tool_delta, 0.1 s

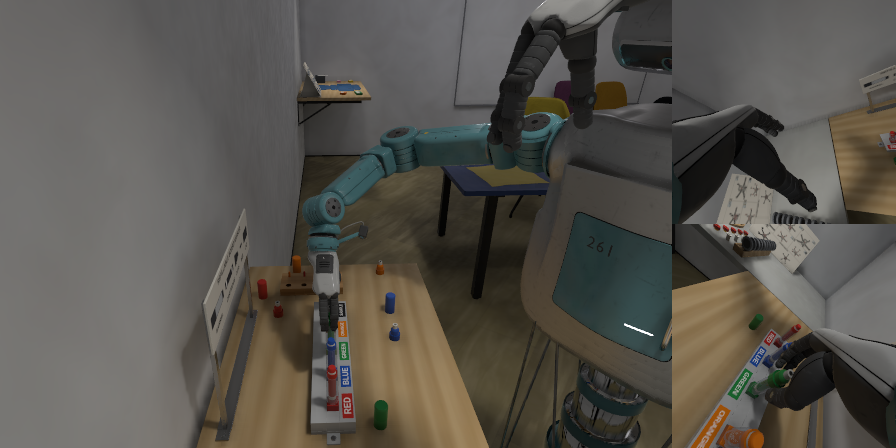R -16 545 702, 1 100 1, -4 1 -100, 33, tips 15 23 125, 24 71 125, 7 71 125. L 189 82 382, 0 100 0, 85 0 53, 96, tips 15 12 123, 21 -106 124, 4 -106 125. Base. Camera 1465, 0 43 90, 100 1 0

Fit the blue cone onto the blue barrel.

R502501500500500450501t500500500i500499500m500500500 L500500500 B500500500
